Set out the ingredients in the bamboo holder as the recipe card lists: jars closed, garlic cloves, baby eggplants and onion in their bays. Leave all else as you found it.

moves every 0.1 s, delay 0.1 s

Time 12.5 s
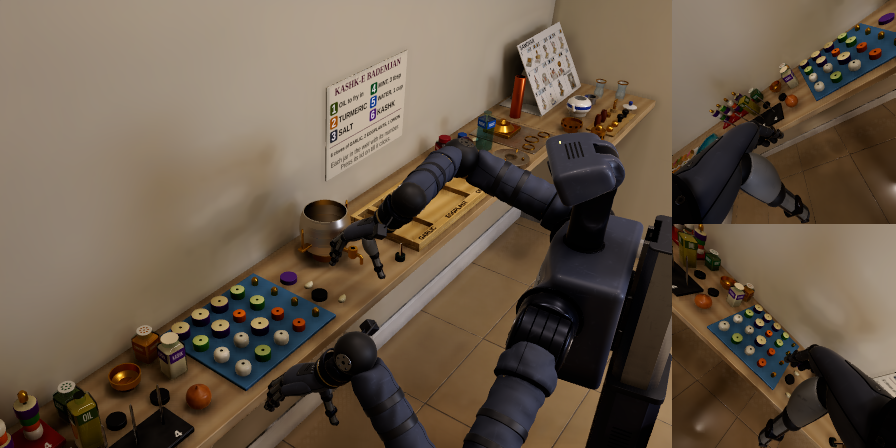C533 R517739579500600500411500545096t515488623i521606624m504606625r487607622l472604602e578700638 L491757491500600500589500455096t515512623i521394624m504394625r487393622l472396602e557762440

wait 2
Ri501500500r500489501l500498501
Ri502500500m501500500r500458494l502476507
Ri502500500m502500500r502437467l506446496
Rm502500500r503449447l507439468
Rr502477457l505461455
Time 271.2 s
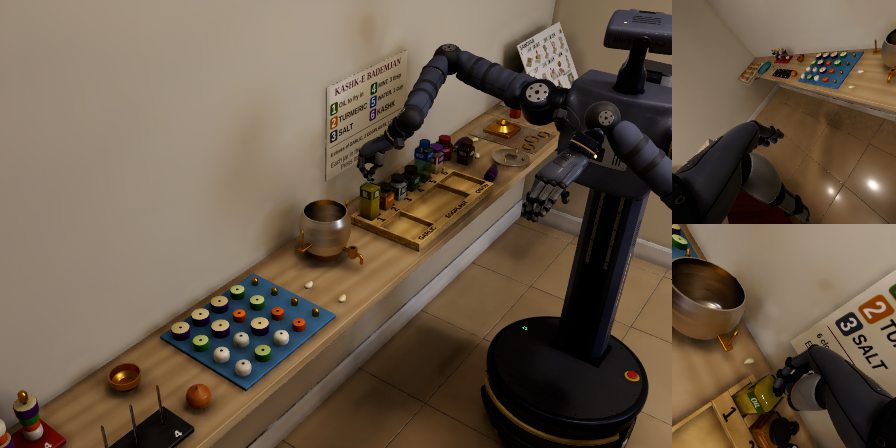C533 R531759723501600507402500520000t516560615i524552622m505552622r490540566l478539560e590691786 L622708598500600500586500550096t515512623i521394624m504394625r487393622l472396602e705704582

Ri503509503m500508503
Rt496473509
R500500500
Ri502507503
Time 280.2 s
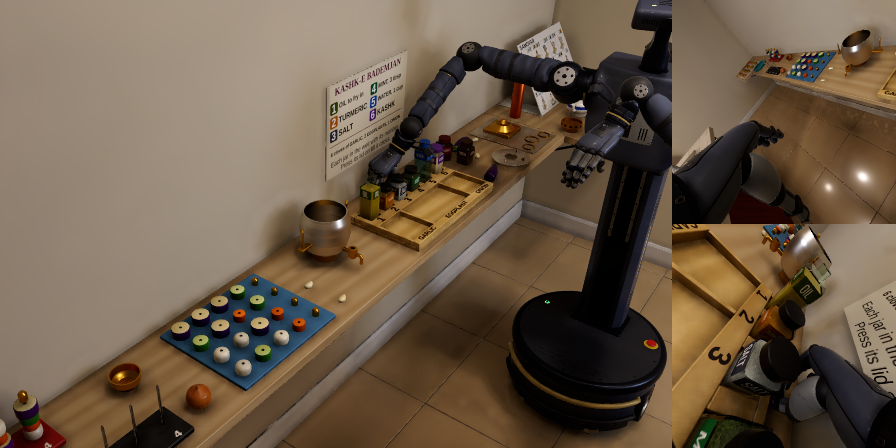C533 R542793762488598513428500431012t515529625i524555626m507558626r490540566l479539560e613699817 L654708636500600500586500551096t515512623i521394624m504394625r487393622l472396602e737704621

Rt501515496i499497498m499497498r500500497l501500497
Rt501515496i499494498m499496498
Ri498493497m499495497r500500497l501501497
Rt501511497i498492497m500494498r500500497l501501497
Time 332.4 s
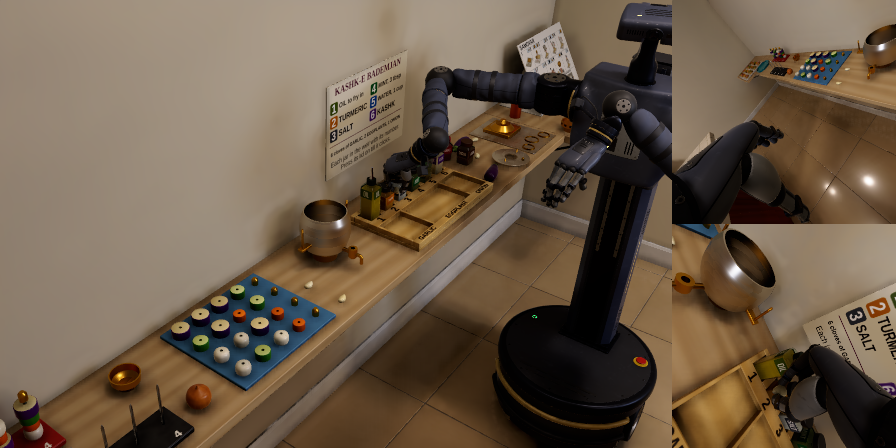C533 R551766713507596528403499525005t515532624i516559626m507545563r490543556l478542551e584704772 L637708613500600500586500551096t515512623i521394624m504394625r487393622l472396602e720704599

R528543497500503499500i501494498m500500502r500499502
R527542498500503500500m500500502l500500501
R523537498
R517529498500501500500
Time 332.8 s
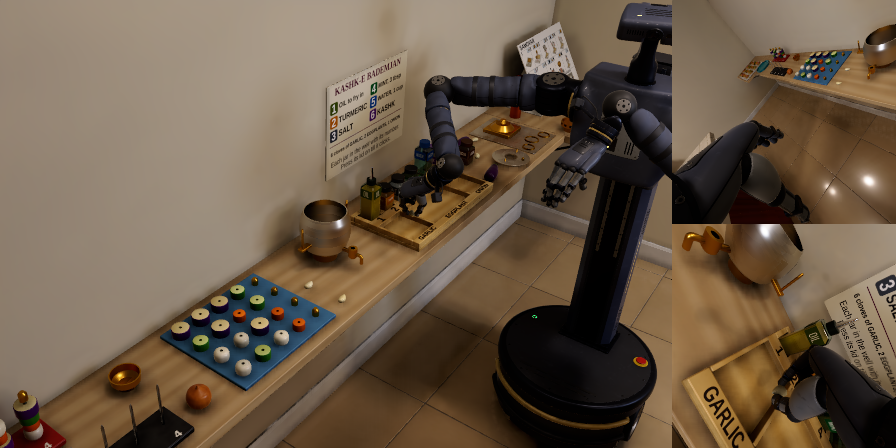C533 R563785712508596528404500529005t515532624i516559625m507544566r490542558l478541553e583709768 L637708613500600500586500551096t515512623i521394624m504394625r487393622l472396602e720704599

R510520499
R505512499
R502505500
hold
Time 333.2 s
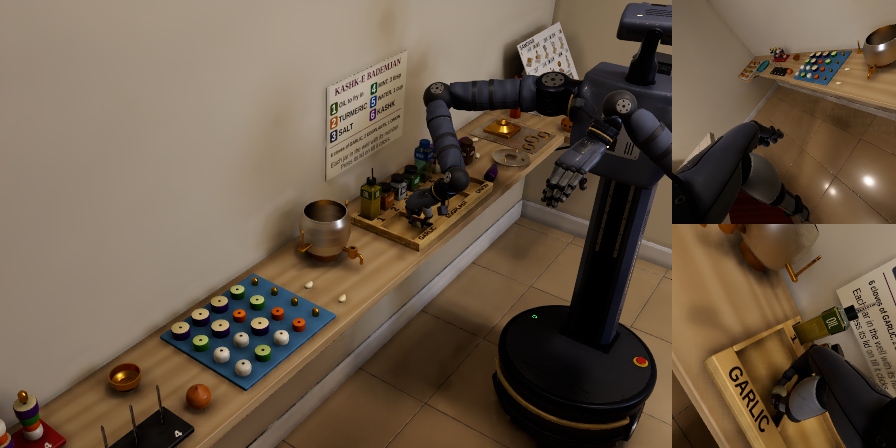C533 R567793712508596528404500529005t515532624i516559625m507544566r490542558l478541553e582713764 L637708613500600500586500551096t515512623i521394624m504394625r487393622l472396602e720704599

hold
hold
Rt500503499i500497499
Rt500501500i500499500
Rt500498500i500501500
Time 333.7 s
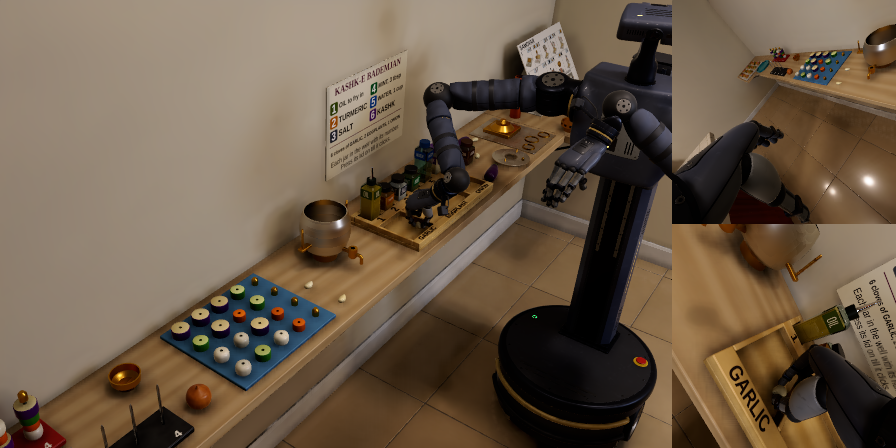C533 R567793712508596528404500529005t515532624i516559626m507544566r490542558l478541553e582713764 L637708613500600500586500551096t515512623i521394624m504394625r487393622l472396602e720704599

Rt500497500i500503500
Rt500496500i500504500
Rt500496500i499506500m500500502r500500502l500500501
Rt500498500r500498503l501499504
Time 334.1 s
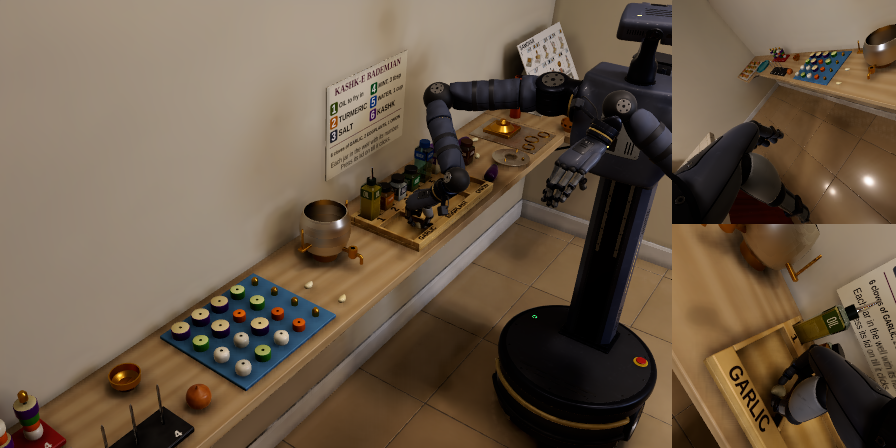C533 R567793712508596528404500529011t515528625i516563626m507544566r490542559l478541553e582713764 L637708613500600500586500551096t515512623i521394624m504394625r487393622l472396602e720704599

Rm500501504r500498504
Rt500501500m500500502r500498504l500500503
Rm500500502l500500502
R500495499m499500502r500500502l500499502
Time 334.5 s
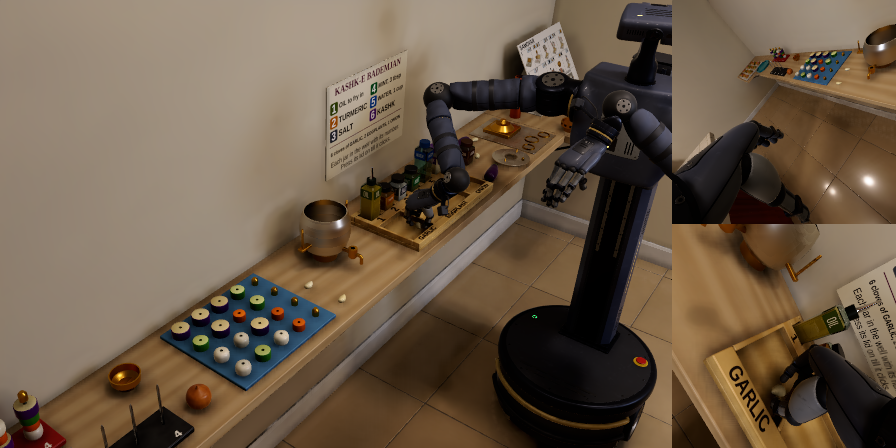C533 R567793712508596528404500529014t515527625i515567626m507545570r490540563l478540557e582713764 L637708613500600500586500551096t515512623i521394624m504394625r487393622l472396602e720704599

R499487498r500500502l501499502
R497482495499501500500t500497500i500502500m500500502
R495480490498501500500m500500502r500501501
R490481481497502501500
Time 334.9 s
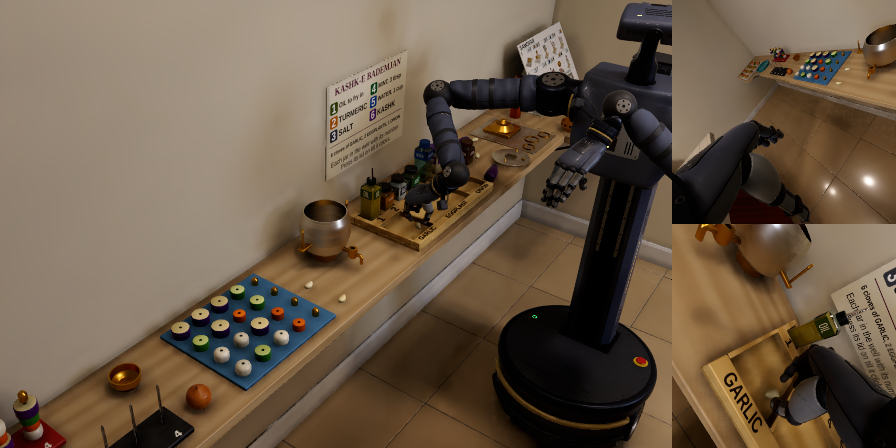C533 R566787710508596526405500530015t515526625i515568626m506544572r490540566l479539559e582712765 L637708613500600500586500551096t515512623i521394624m504394625r487393622l472396602e720704599

R483481470496503502500
R480481465495504502500m500499501e494494474
R479481463495504502500e495495474
R480481463495503502500e496497473
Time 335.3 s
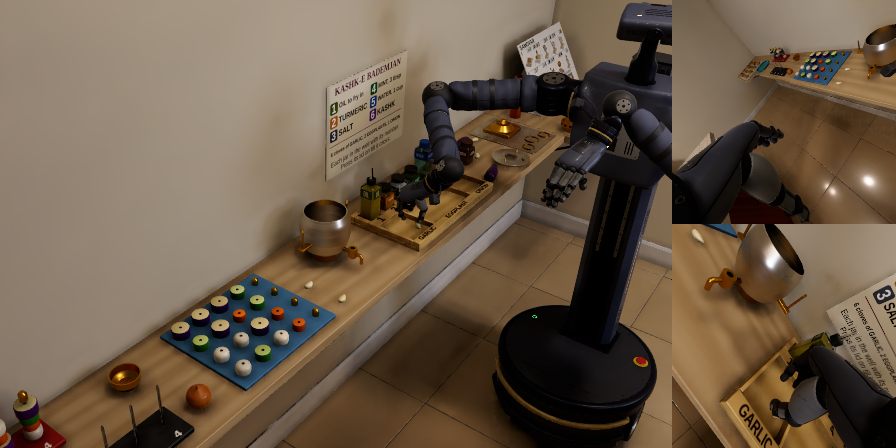C533 R559779696507598520406500535017t515524625i515569626m506544574r490540566l479539559e581710758 L637708613500600500586500551096t515512623i521394624m504394625r487393622l472396602e720704599

R481482464495503502500
R481482465495503502500
R482483467495503502500
R485487473495503502500
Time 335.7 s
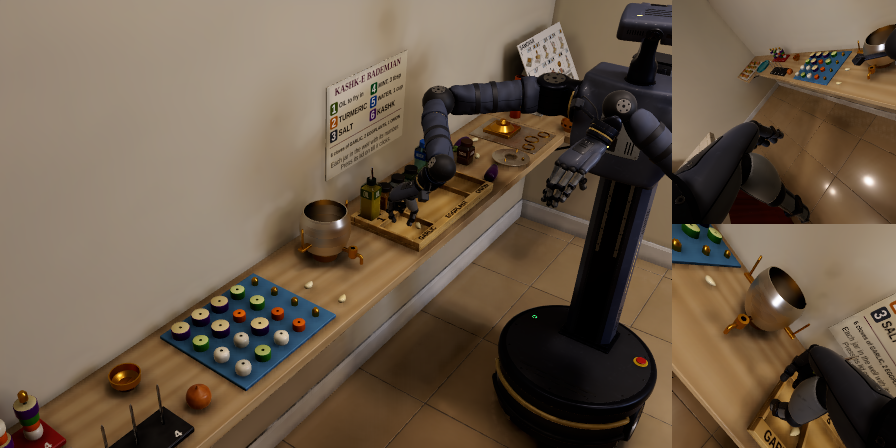C533 R550771680506599512408500539017t515524625i515569626m506543574r490540566l479539559e579709745 L637708613500600500586500551096t515512623i521394624m504394625r487393622l472396602e720704599

R489490480496502502500
R493493489
R497497496
hold
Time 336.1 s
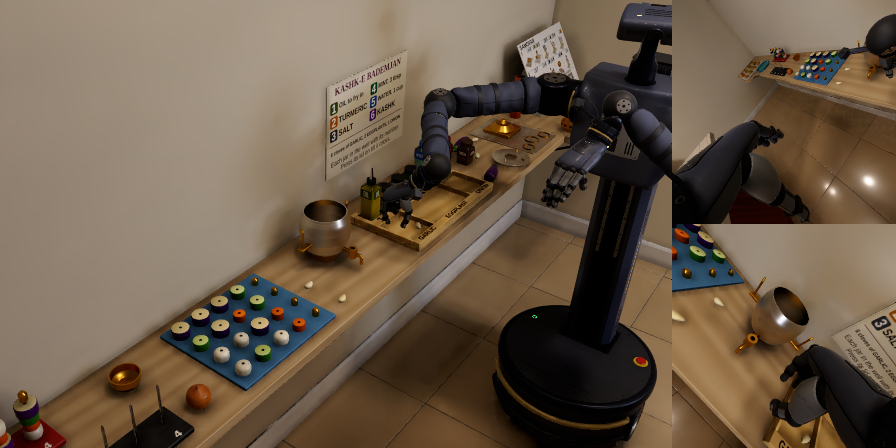C533 R546767672504600508409501541017t515524625i515569626m506543574r490540566l479539559e579708738 L637708613500600500586500551096t515512623i521394624m504394625r487393622l472396602e720704599

hold
B501500500
R501500500 B507500500
B519500500
B532500501
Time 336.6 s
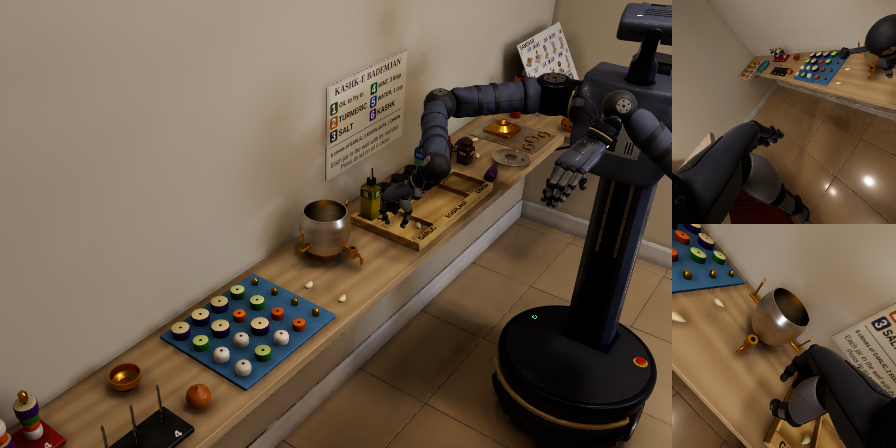C533 R546767672504600507409500541017t515524625i515569626m506543574r490540566l479539559e579708736 L637708613500600500586500551096t515512623i521394624m504394625r487393622l472396602e719704598

B544500501
B552500501
B558500500
B560500500
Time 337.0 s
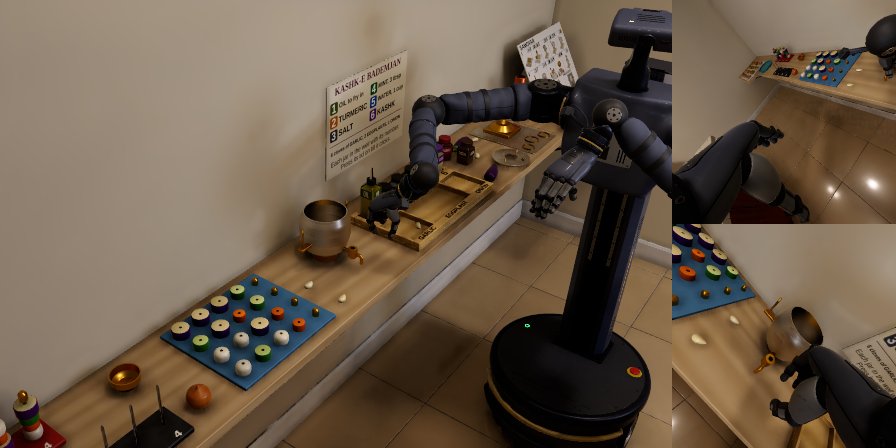C533 R534767657504600508409500541017t515524625i515569626m506543574r490540566l479539559e568708722 L626708598500600500586500552096t515512623i521394624m504394625r487393622l472396602e709704584

B559500500
B555500501
B547500501
B537500500
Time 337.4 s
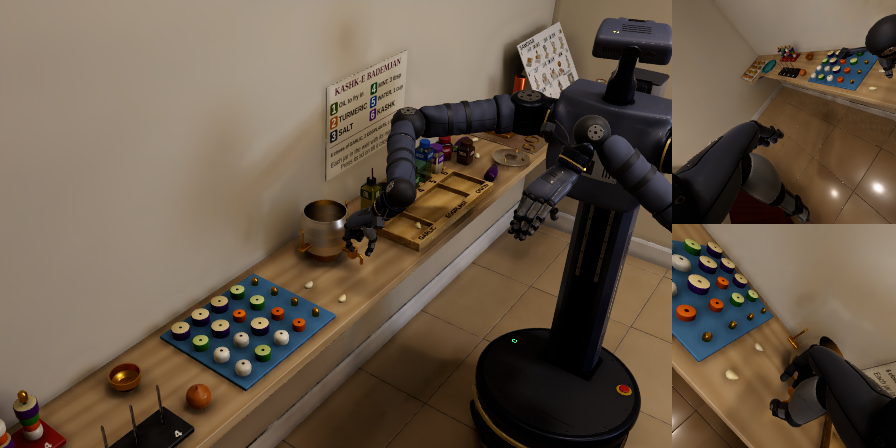C533 R519767636504600508409500541017t515524625i515569626m506543574r490540566l479539559e552708701 L610709577500600500586500552096t515512623i521394624m504394625r487393622l472396602e693704563

B526500500
B513500500
hold
hold
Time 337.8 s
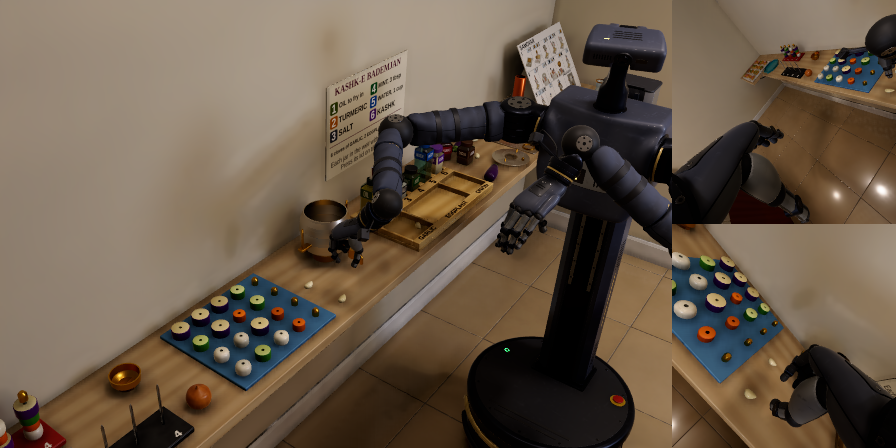C533 R511768625504600508409501541017t515524625i515569626m506543574r490540566l479539559e545708691 L602709567501600500586499552096t515512623i521394624m504394625r487393622l472396602e686704553

hold
hold
hold
hold
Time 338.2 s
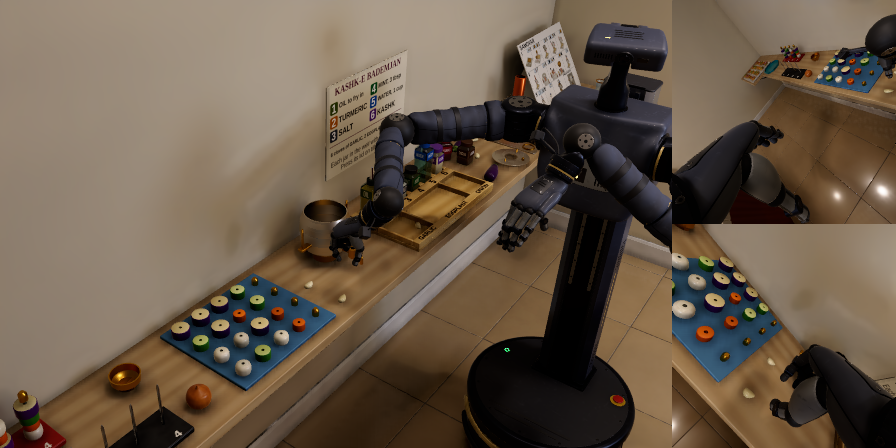C533 R512767626504600508409500541017t515524625i515569626m506543574r490540566l479539559e545708692 L603708568500600500586500552096t515512623i521394624m504394625r487393622l472396602e686704554

hold
R500511500
R498525499
R497534498
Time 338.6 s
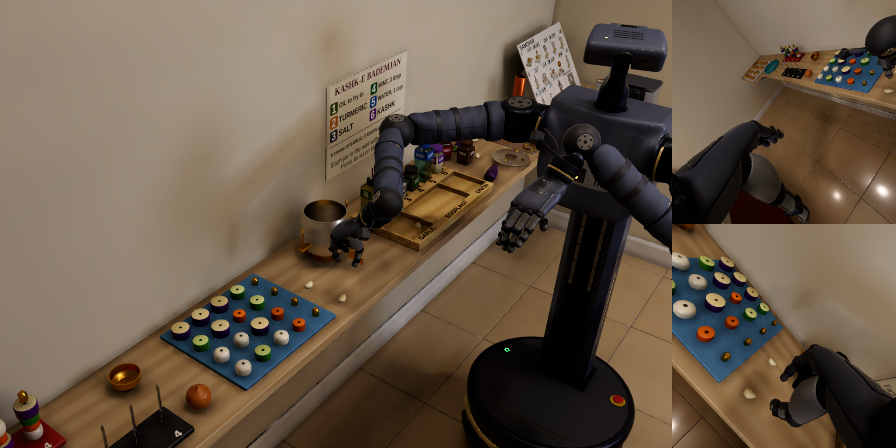C533 R512769626504600508409500541017t515524625i515569626m506543574r490540566l479539559e545708691 L603708568500600500586500552096t515512623i521394624m504394625r487393622l472396602e686704554

R497535498
R498528499
R498518499
R499510499
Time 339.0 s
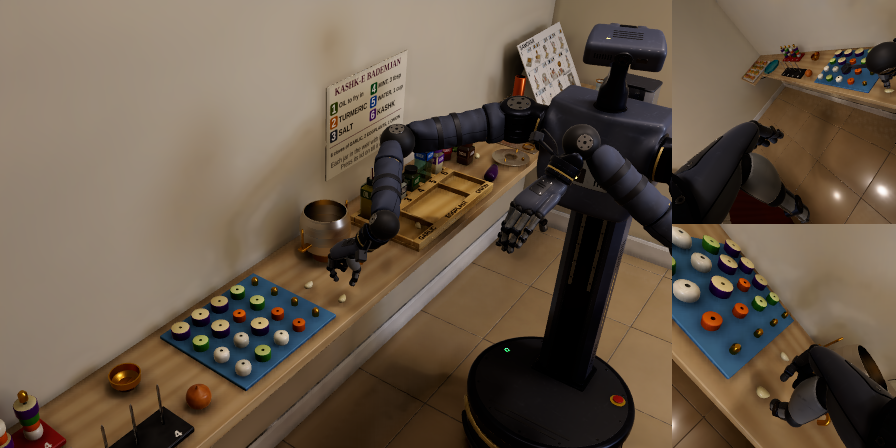C533 R510783625504600508409501541017t515524625i515569626m506543574r490540566l479539559e546714688 L603708568500600500586500552096t515512623i521394624m504394625r487393622l472396602e686704554

R500505500
hold
hold
hold
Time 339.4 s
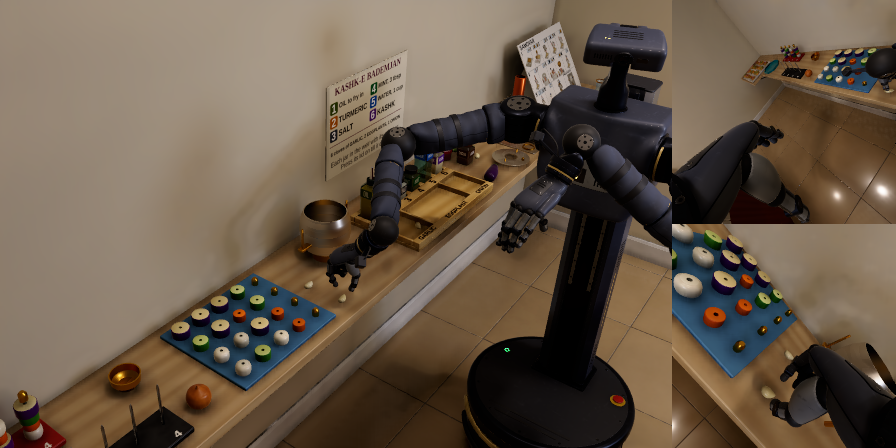C533 R510786625504600508409500541017t515524625i515569626m506543574r490540566l479539559e546716688 L603708568500600500586500552096t515512623i521394624m504394625r487393622l472396602e686704554

R500507500
R500515500
R500519500500501501500
R500519500
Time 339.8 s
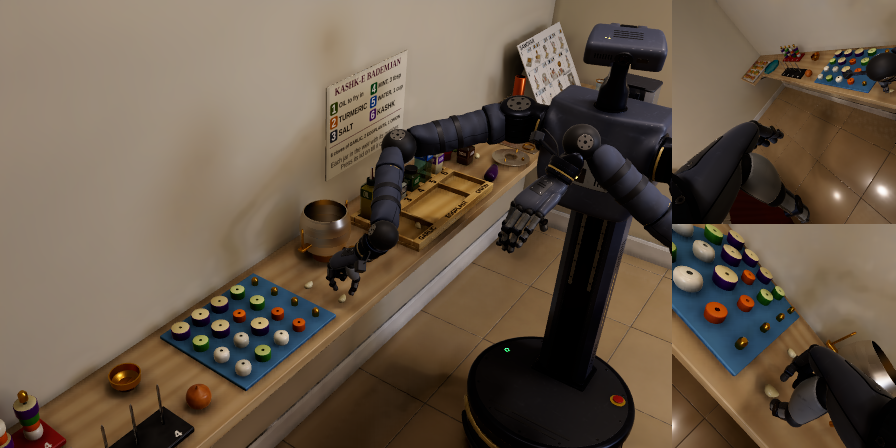C533 R510791625504600508409500541017t515524625i515569626m506543574r490540566l479539559e547717687 L603708568500600500586500552096t515512623i521394624m504394625r487393622l472396602e686704554

R501516500
R500510500
R500504500
hold
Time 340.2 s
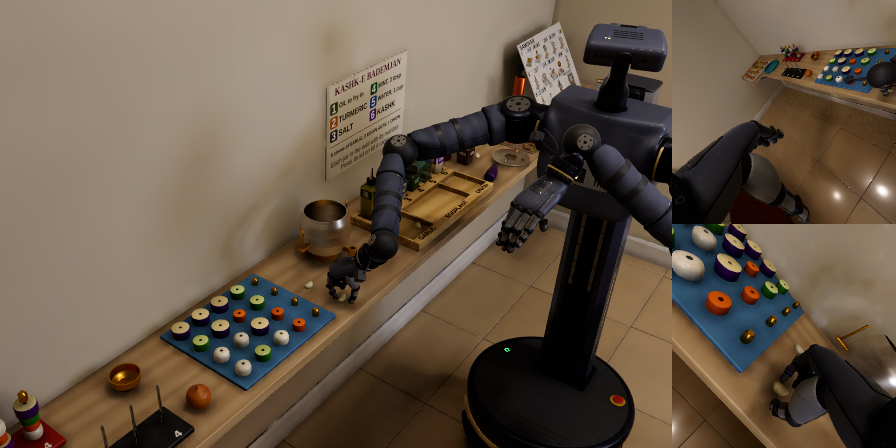C533 R510796625503600508409500542017t515524625i515569626m506543574r490540566l479539559e548720685 L603708568500600500586500552096t515512623i521394624m504394625r487393622l472396602e686704554

Rt500505500i500494500
Rt500506500
Ri500493500
Rt500505500i501492500
Rt500504500i501492500
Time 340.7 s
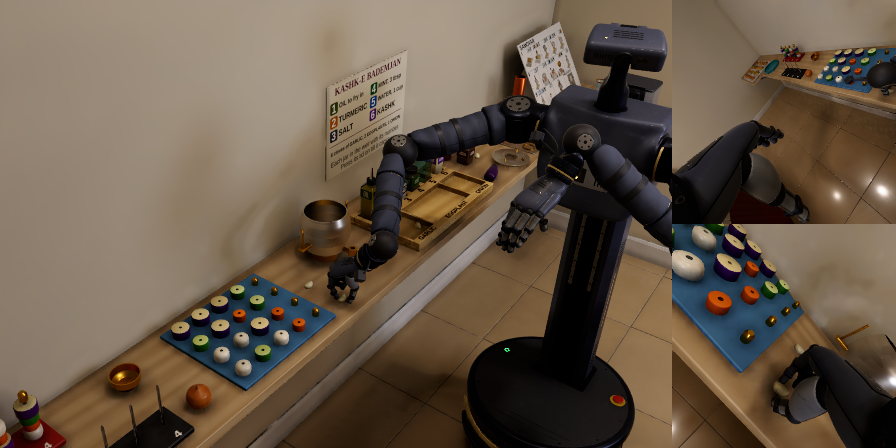C533 R510796625503600508409499542009t515530625i515564626m506543574r490540566l479539559e548720685 L603708568500600500586500552096t515512623i521394624m504394625r487393622l472396602e686704554

Rt500505500i501491499
Rt500503500
Rt500505498i501492497
Rt501509497i502489496m500500498r500500498l500500498
